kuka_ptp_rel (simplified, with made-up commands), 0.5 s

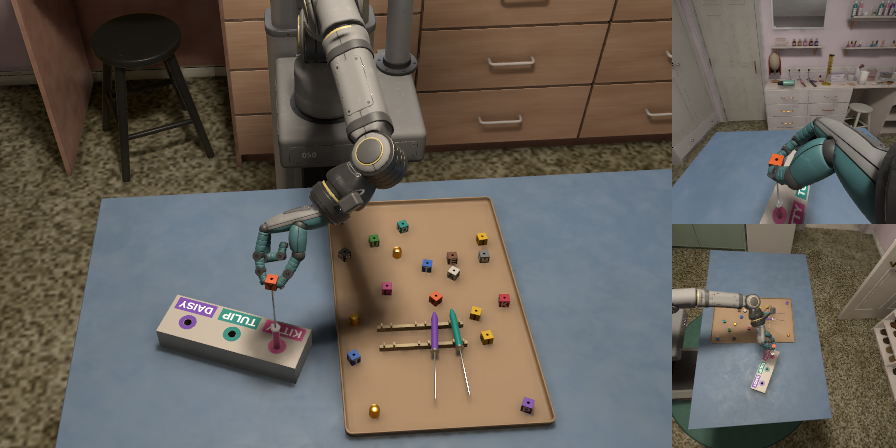R joints 3 41 12 68 112 -70 -22, 650 -116 1031, 66 -27 -70, -38 -93 0, 3, tips 13 28 104, 13 51 105, 5 37 53. Torso joints 515. Base. Camera 1356 -87 1852, -70 6 -71, 8 100 0

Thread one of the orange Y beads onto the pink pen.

PTP_REL {A1 -1.13, A2 2.95, A3 -0.38, A4 -4.01, A5 0.56, A6 -3.44, A7 1.05}
GRIP(0.0)
